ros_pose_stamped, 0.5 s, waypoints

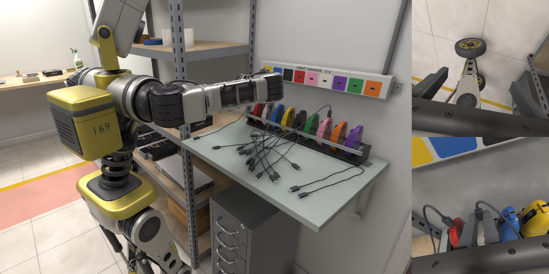R 689 -176 1071, 85 -18 -50, -21 -98 0, 12. L 144 336 523, -23 -31 -92, 96 -24 -15, 110. Base. Camera -333 -665 1408, 68 59 -43, 64 -77 -3
right_pose: {position: {x: 0.6886, y: -0.1757, z: 1.0709}, orientation: {x: 0.860, y: -0.094, z: 0.498, w: 0.052}}
right_gripper: {position: 0.0118}
left_pose: {position: {x: 0.1439, y: 0.3358, z: 0.5230}, orientation: {x: 0.764, y: 0.614, z: -0.189, w: 0.052}}
left_gripper: {position: 0.1100}
base: {forward: 0.0000, left: 0.0000, turn_left: 0.000}

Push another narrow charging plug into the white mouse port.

right_pose: {position: {x: 0.6886, y: -0.1759, z: 1.0710}, orientation: {x: 0.863, y: -0.091, z: 0.495, w: 0.049}}
right_gripper: {position: 0.0268}
left_pose: {position: {x: 0.1447, y: 0.3358, z: 0.5230}, orientation: {x: 0.764, y: 0.615, z: -0.190, w: 0.051}}
base: {forward: -0.0001, left: 0.0000, turn_left: 0.000}
